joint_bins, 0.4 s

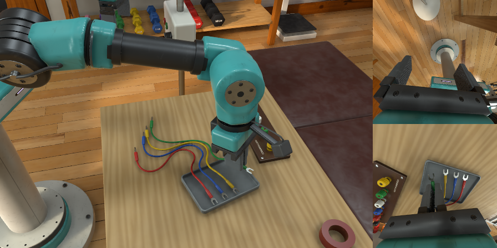R joints -11 74 31 -24 75 39, 872 -142 60, 10 -5 -99, -38 -92 1, 5. L joints -8 15 131 -31 41 33, 456 270 137, 0 0 -100, 0 -100 0, 94. Camera 876 -585 562, -17 71 -68, 97 23 -1

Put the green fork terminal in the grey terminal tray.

129 129 132 127 122 131 0 128 128 128 128 128 128 255
